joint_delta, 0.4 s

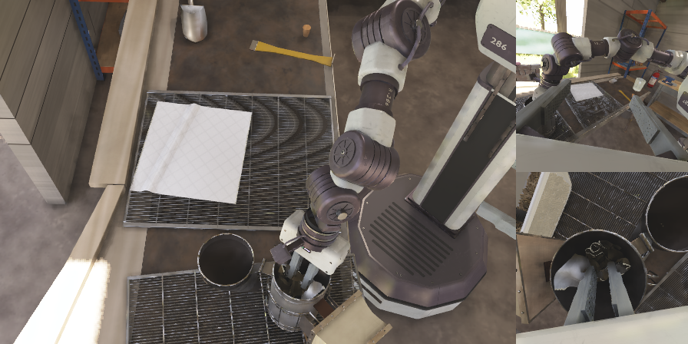R joints 97 -6 -128 38 -53 23 -39, 729 -27 159, 30 8 -95, 10 -99 -5, 20. L joints 49 50 -15 106 -65 39 -116, 488 138 417, 5 -99 -11, -100 -5 -4, 104. Torso joints 807. Camera 1034 143 1056, -39 -37 -84, -71 70 3

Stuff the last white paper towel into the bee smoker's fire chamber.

R588547568602435475507535 L498500500499501500498500 T501
